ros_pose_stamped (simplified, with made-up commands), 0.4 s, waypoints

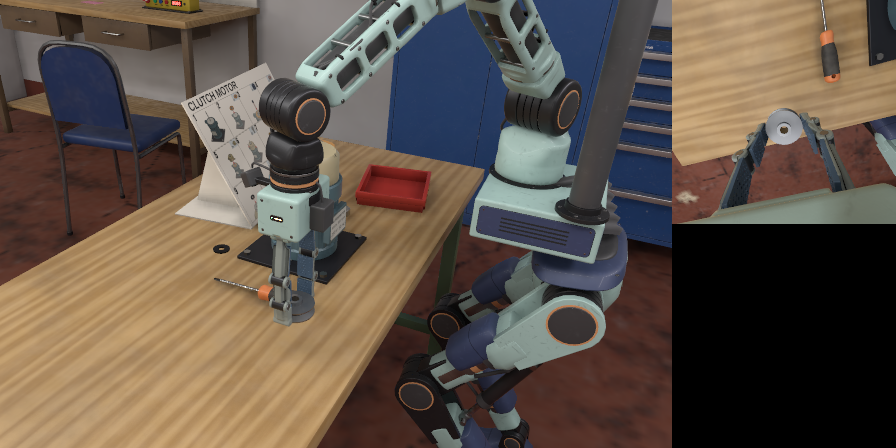R 277 525 121, 0 -1 -100, -1 -100 1, 57. Base. Camera -41 1136 606, 35 -82 -46, -91 -41 4
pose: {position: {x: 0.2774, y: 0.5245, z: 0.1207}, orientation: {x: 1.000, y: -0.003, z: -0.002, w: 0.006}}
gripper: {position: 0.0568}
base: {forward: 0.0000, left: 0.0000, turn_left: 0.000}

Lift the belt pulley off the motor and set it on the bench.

pose: {position: {x: 0.2665, y: 0.5473, z: 0.0401}, orientation: {x: 1.000, y: -0.004, z: -0.001, w: 0.002}}
gripper: {position: 0.0472}
base: {forward: -0.0001, left: 0.0001, turn_left: 0.000}
